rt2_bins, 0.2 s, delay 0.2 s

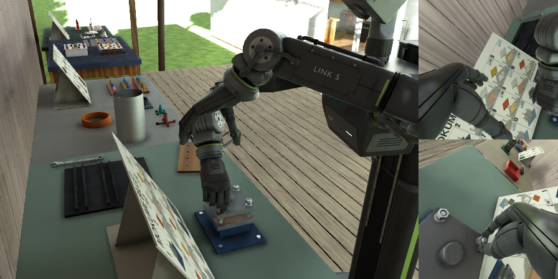R 504 197 100, 0 0 -100, -9 100 0, 2, tips 10 29 105, 14 50 105, 5 38 63, -8 34 57, -18 34 51. L 539 272 312, 0 0 -100, -94 34 0, 81, tips 13 10 103, 18 -89 104, 3 -90 105, -11 -90 102, -24 -88 86. Base. Camera 641 927 619, -13 -90 -42, -99 15 0

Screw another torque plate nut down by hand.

0 128 128 128 128 128 128 225 128 125 128 128 130 128 128 128 128 128 128 128 128 128 128 128 128 128 128 128 128 0 128 128 128 128 128 128 128 128 128 128 128 128 128 128 128 128 128 128
